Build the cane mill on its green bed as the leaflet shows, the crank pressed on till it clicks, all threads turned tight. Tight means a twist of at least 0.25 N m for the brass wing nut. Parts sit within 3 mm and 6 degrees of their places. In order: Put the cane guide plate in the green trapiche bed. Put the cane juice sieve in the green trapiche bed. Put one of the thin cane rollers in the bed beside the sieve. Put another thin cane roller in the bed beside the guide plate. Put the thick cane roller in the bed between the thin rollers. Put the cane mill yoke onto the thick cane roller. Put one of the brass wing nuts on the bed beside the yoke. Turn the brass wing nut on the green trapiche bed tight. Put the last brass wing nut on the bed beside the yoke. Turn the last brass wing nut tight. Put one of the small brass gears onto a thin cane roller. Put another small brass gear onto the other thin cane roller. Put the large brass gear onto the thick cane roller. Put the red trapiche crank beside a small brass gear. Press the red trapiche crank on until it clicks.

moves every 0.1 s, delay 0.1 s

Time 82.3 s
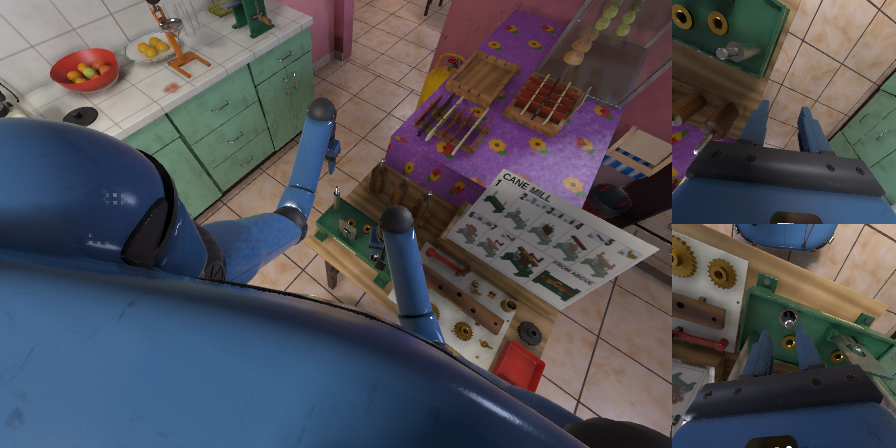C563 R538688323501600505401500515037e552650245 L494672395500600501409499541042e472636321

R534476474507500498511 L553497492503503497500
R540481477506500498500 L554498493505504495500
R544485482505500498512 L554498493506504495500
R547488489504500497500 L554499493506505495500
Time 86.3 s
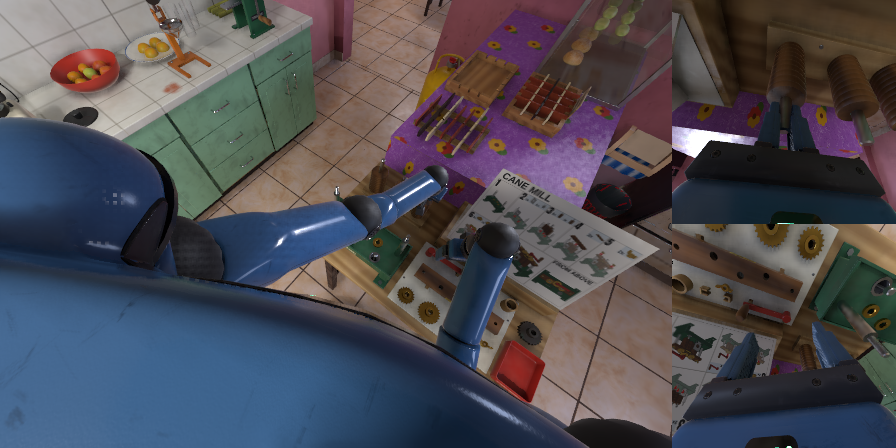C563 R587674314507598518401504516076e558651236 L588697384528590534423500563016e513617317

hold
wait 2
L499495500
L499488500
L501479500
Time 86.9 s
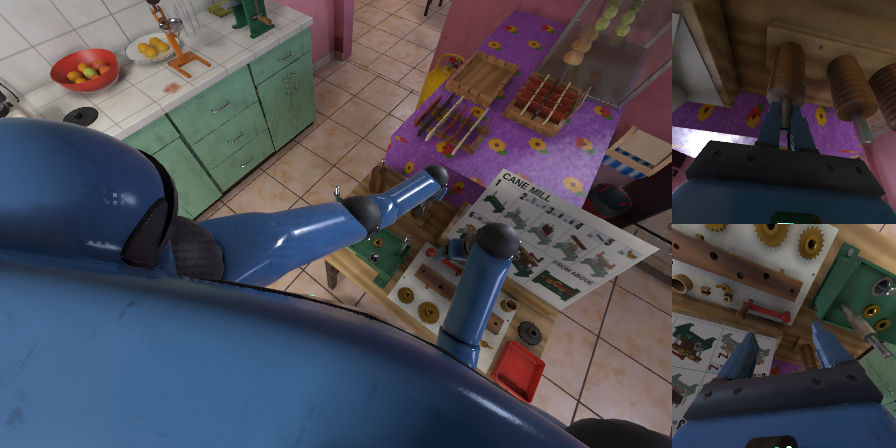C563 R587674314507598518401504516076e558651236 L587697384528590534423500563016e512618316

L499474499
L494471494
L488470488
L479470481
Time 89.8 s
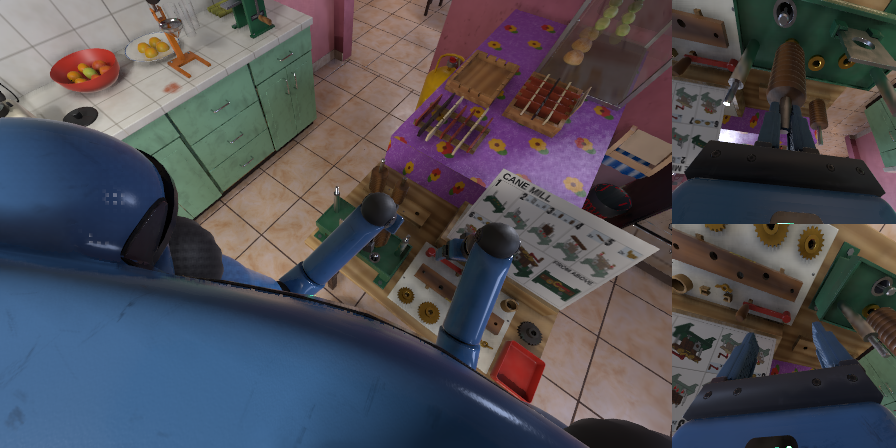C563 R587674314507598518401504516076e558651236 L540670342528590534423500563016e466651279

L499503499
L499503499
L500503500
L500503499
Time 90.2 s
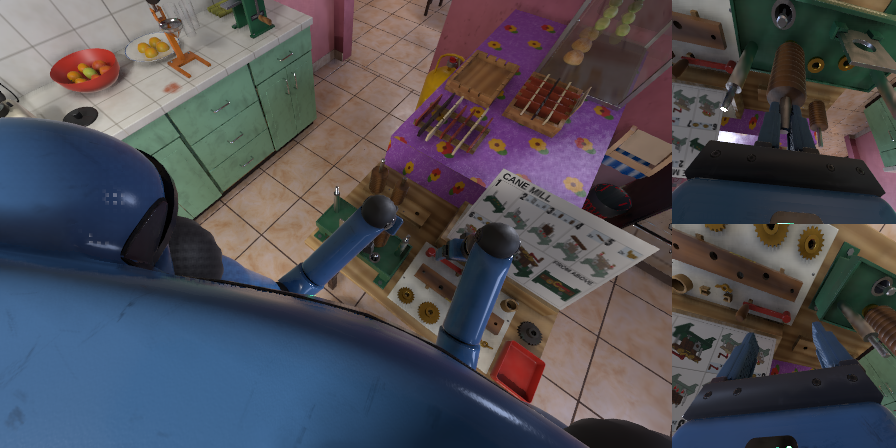C563 R587674314507598518401504516076e558651236 L540672342527590534423499563016e465651278

L499502499
L499503499
L500503500
L500503499
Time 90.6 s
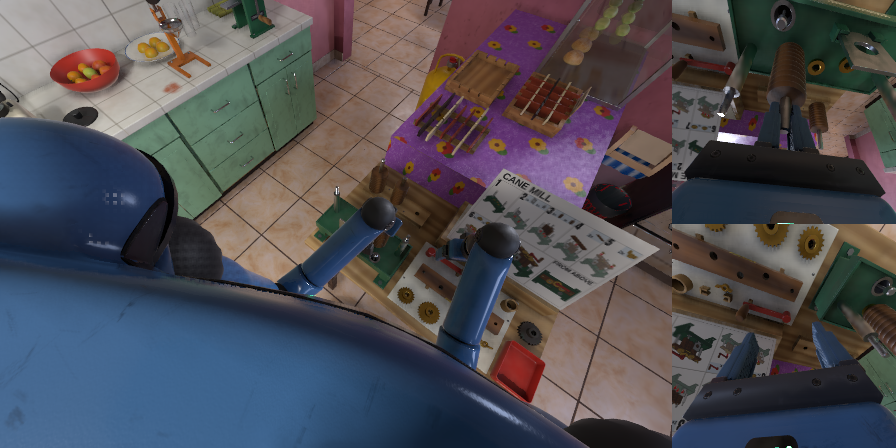C563 R587674314507598518401504516076e558651236 L540675342527590535423499563016e465651278

L499503499
L499503499
L500502500
hold
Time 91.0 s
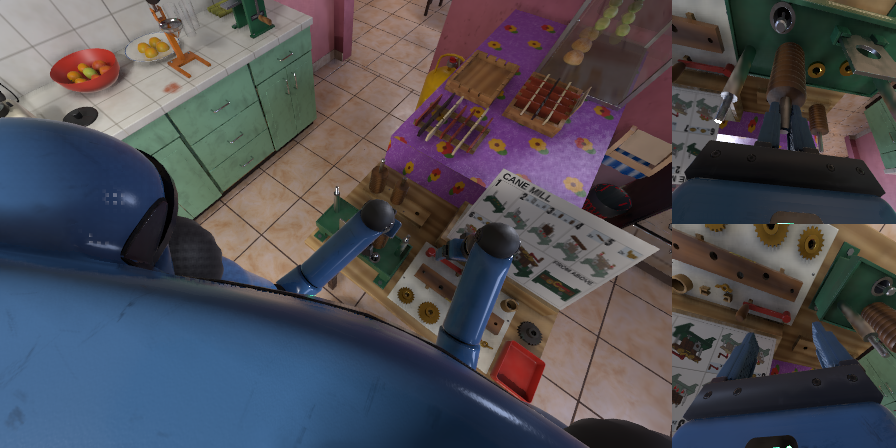C563 R587674314507598518401504516076e558651236 L540677342527590534423499563016e464651277

hold
L500498499500500500518
L500499499
hold
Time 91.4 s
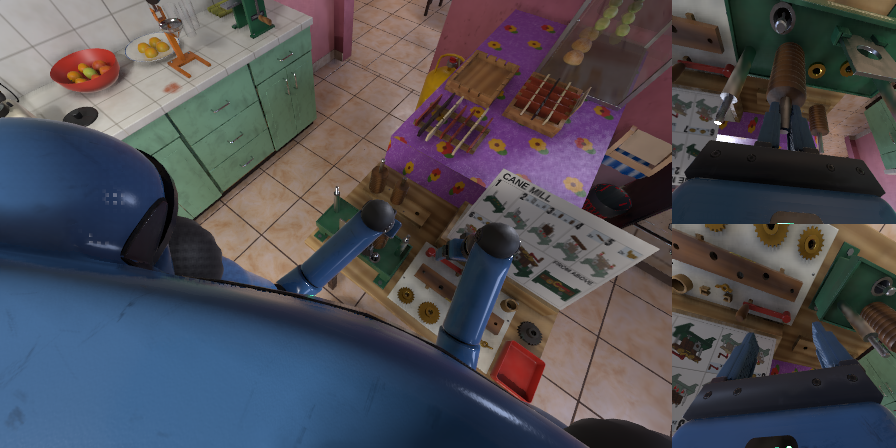C563 R587674314507598518401504516076e558651236 L540677342527590534423499563017e464651277

hold
hold
hold
hold
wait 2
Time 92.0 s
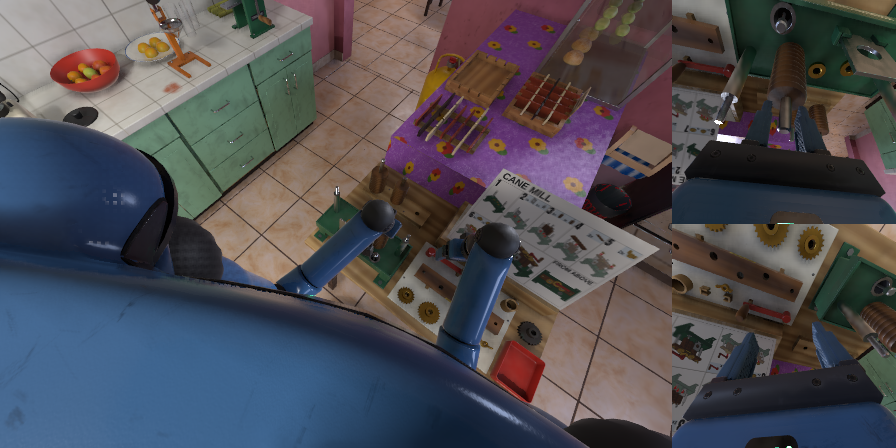C563 R587674314507598518401504516076e558651236 L541677342527590534423499563034e464651277

L500500501
hold
hold
hold
L500494500
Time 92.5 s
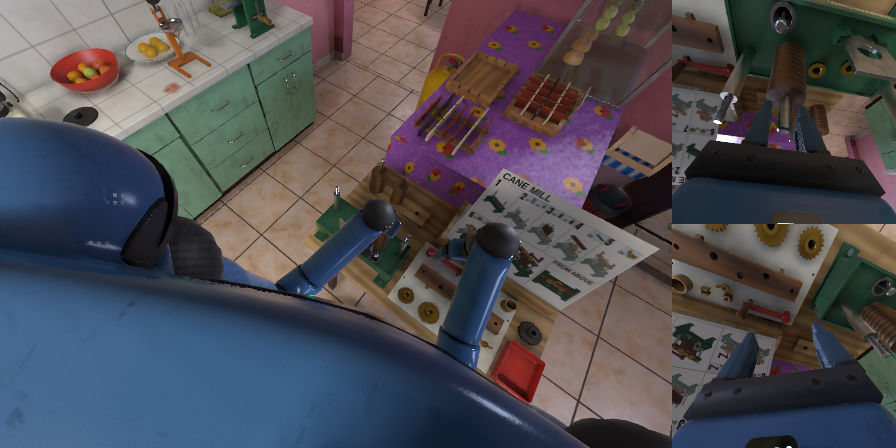C563 R587674314507598518401504516076e558651236 L541677343527590534423499563034e464651278

L500488500
L500482500
L501479501
L505477510
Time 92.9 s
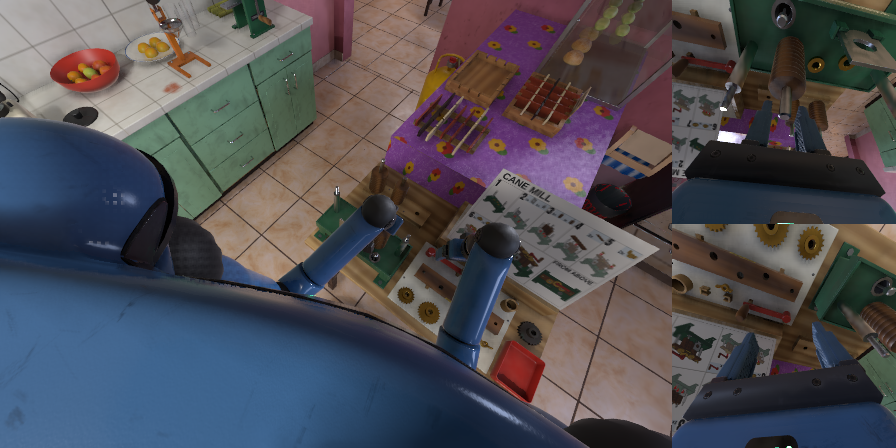C563 R587674314507598518401504516076e558651236 L541671343527590534423499563034e466651279

L510480522500500500503
L516490534
L519500542500500500504
L521507544
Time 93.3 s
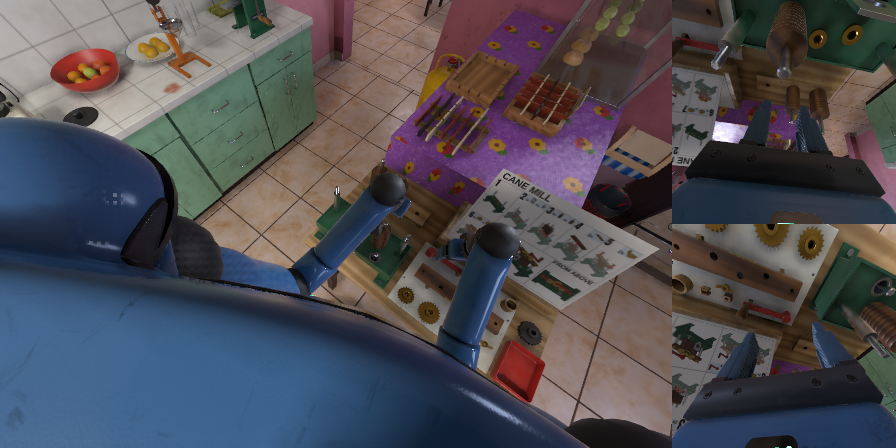C563 R587674314507598518401504516076e558652236 L547665357527590534423500563038e477648290

L520511544500500500500
L519513543
L520514542500500499504
L520516542
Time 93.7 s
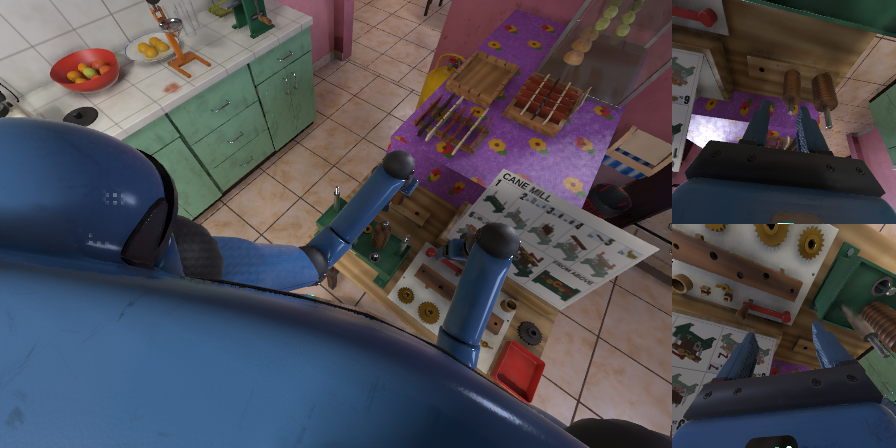C563 R587674314507598518401504516076e558651236 L556670376527590534423500563042e486642302

L519518542
L519520541
L519520540
L515520532
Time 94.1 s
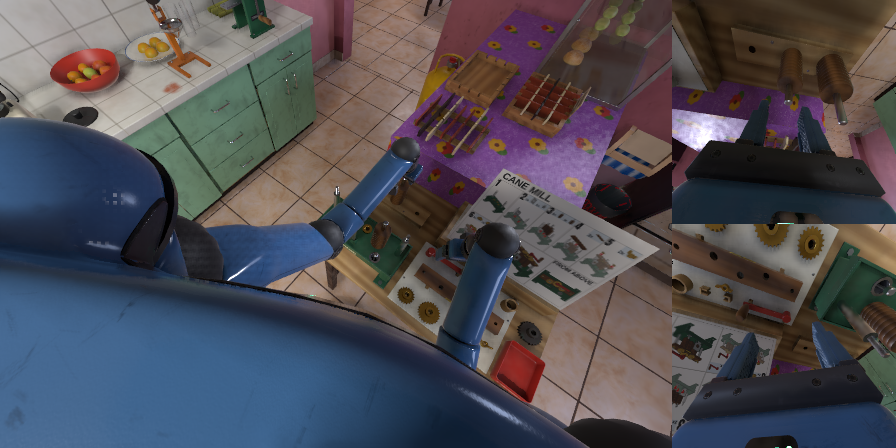C563 R587674314507598518401504516076e558651236 L564679395528590533423500563042e495631315

L510518521
L505511510
hold
hold
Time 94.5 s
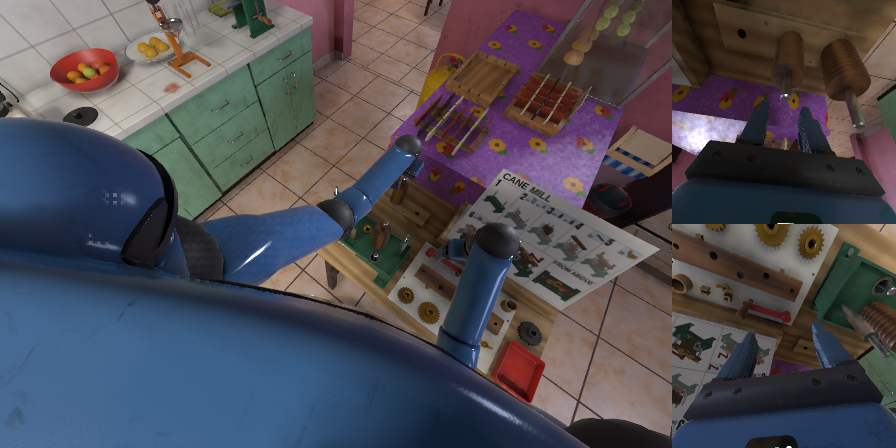C563 R587674314507598518401504516076e558651236 L567684400528590534423500563042e499626320

L500500500
hold
hold
L501507500
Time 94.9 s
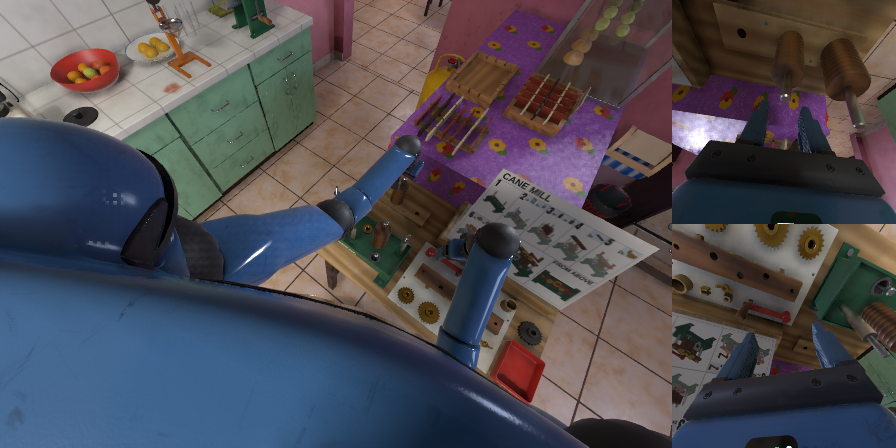C563 R587674314507598518401504516076e558651236 L567684401528590534423500563042e499626320

L502514501
L501521500
L500525500
L500521499
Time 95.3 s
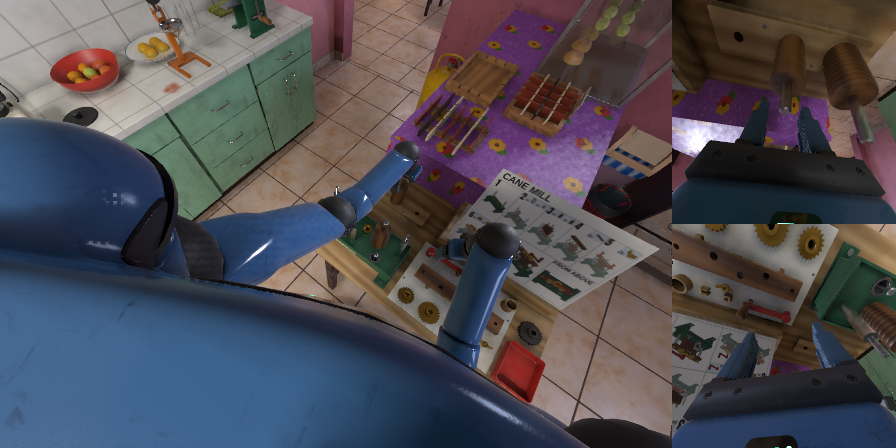C563 R587674314507598518401504516076e558651236 L568693401528590534423500563042e500623322

L500511500500500500460
L500505500500500500460
L500502500500500500460
L499501499
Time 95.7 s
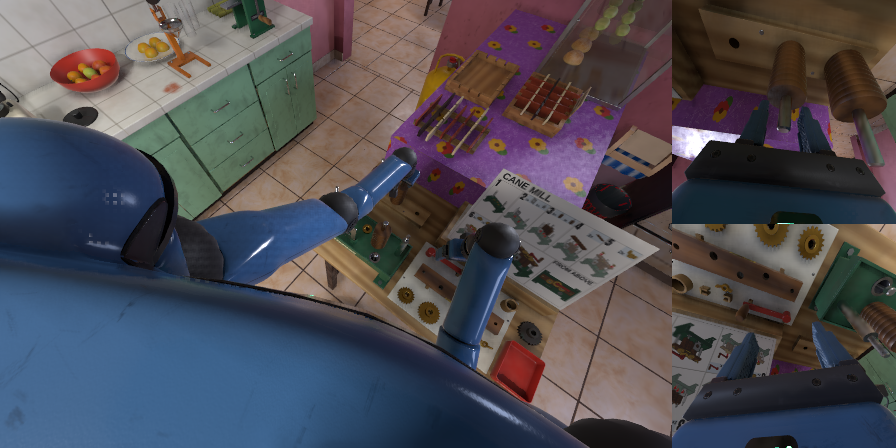C563 R587674314507598518401504516076e558651236 L568697401528590534423500563042e501622323

hold
L500500500500500500468
hold
hold
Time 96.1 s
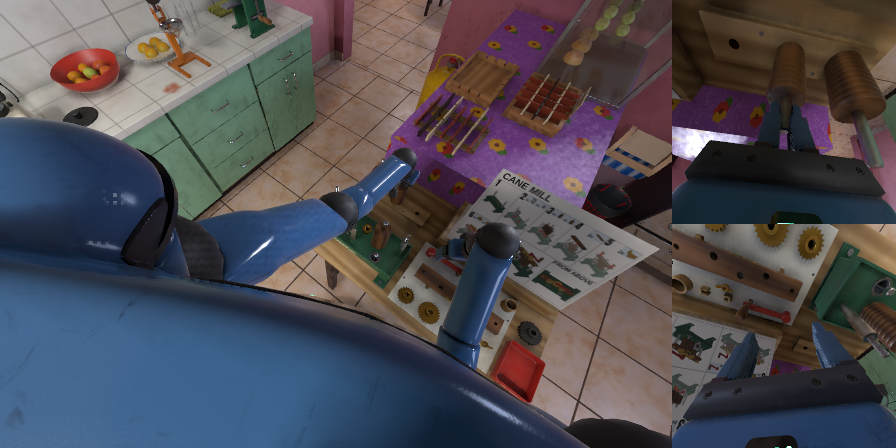C563 R587674314507598518401504516076e558652236 L568697401528590534423500563016e501622323

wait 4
L500494500
L500487500
L500479501
L499473499
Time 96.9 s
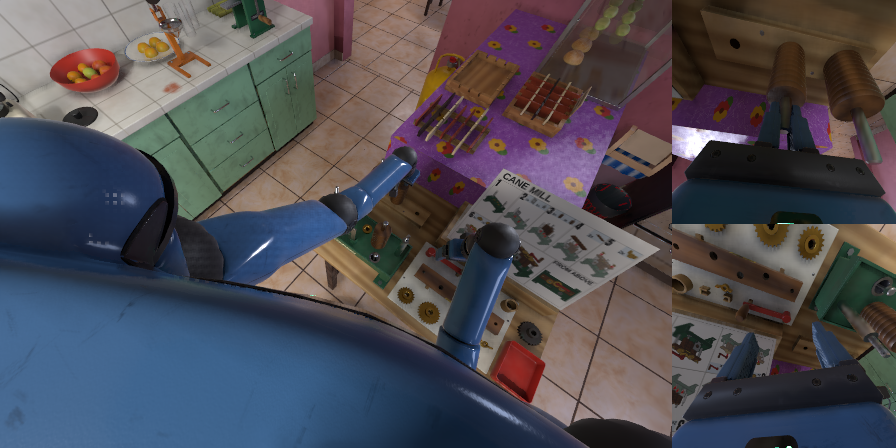C563 R587674314507598518401504516076e558651236 L568694400527590533423500563016e500624321

L493470494
L485469488
L474471481
L466472475
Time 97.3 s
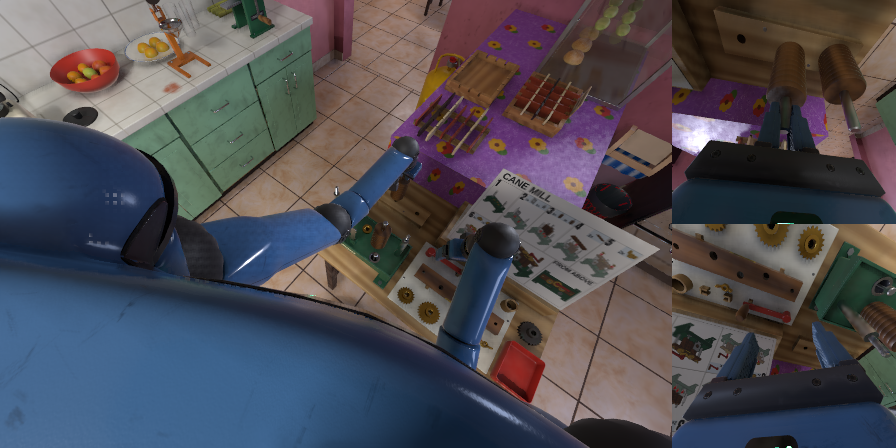C563 R587674314507598518401504516076e558651236 L564683398527590533423500563016e496629318

L461475470
L459477469
L458481469
L458483468
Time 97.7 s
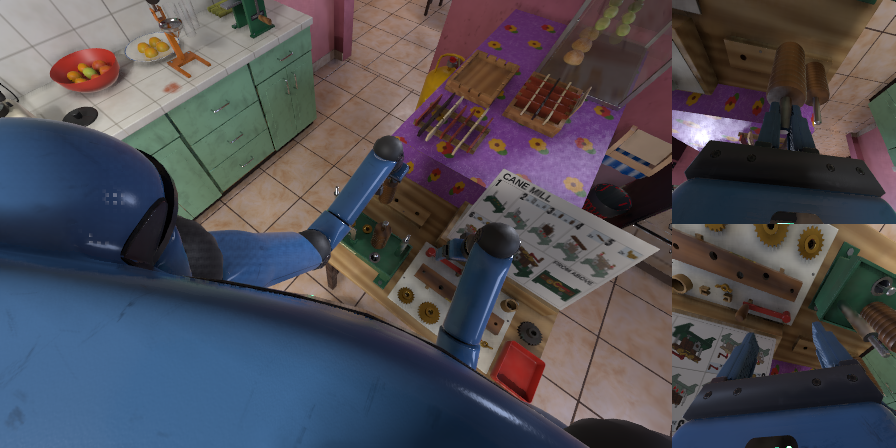C563 R587674314507598518401504516076e558651236 L546671384528590534423500563016e481643303

L458485468
L457488468
L458493468
L461498471
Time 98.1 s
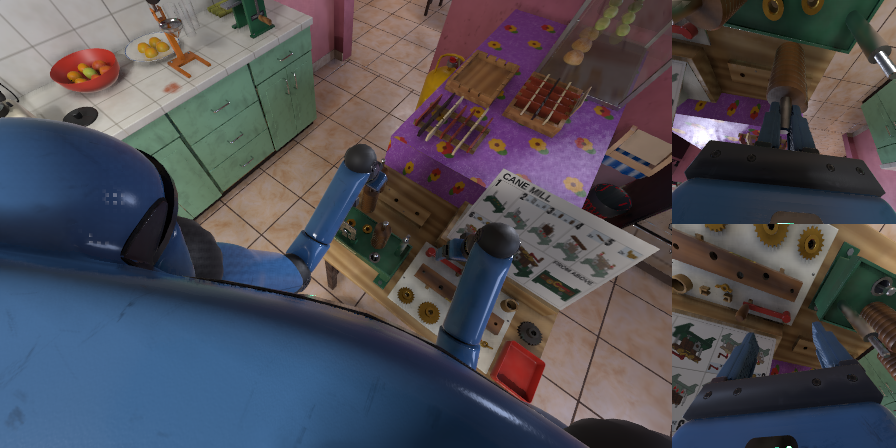C563 R587674314507598518401504516076e558651236 L529666372528590534423500563016e472648293

L472507479
L484513487
L493509494
hold
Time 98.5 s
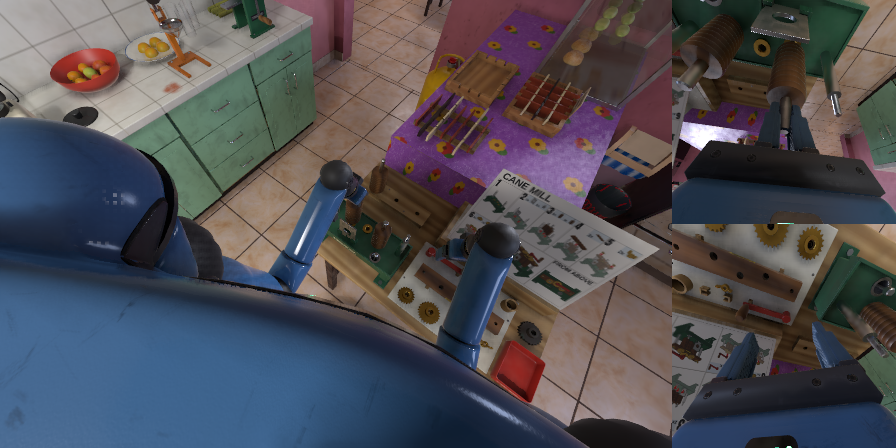C563 R587674314507598518401504516076e559651236 L517669363528590534423500563016e463651282

hold
hold
hold
L499500499501500499500
